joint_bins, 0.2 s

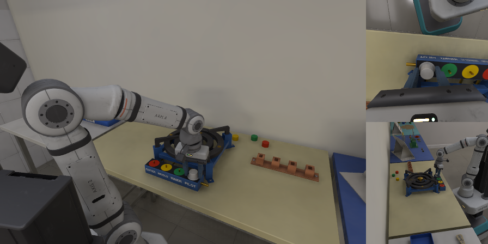R joints 43 -14 133 3 57 -35, 287 -196 56, 9 -2 -100, 16 99 0, 42. Torso joints 234. Base. Camera -313 -282 560, 88 17 -43, 17 -98 -4

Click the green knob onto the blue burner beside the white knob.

128 126 124 128 135 128 98 128 128 128 128
